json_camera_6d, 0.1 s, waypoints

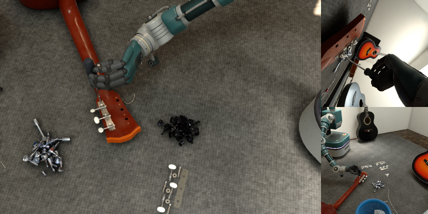R -169 -74 988, -97 23 -8, 24 78 -58, 19, tips 5 28 123, 22 61 125, 4 63 126, -12 63 123, -27 60 109. Camera 1004, 8 -46 -88
{"arm": {"position": [-0.169, -0.074, 0.988], "rotation": [0.072, 0.584, 0.809, 0.236, 0.778, -0.582], "gripper": 0.019, "thumb": [0.005, 0.028, 0.123], "index": [0.022, 0.061, 0.125], "middle": [0.004, 0.063, 0.126], "ring": [-0.012, 0.063, 0.123], "little": [-0.027, 0.060, 0.109]}}

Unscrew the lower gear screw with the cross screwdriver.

{"arm": {"position": [-0.171, -0.075, 0.989], "rotation": [0.076, 0.609, 0.789, -0.183, 0.787, -0.590], "gripper": 0.004, "thumb": [0.010, 0.051, 0.115], "index": [0.021, 0.050, 0.121], "middle": [0.005, 0.057, 0.124], "ring": [-0.012, 0.060, 0.122], "little": [-0.027, 0.060, 0.109]}}
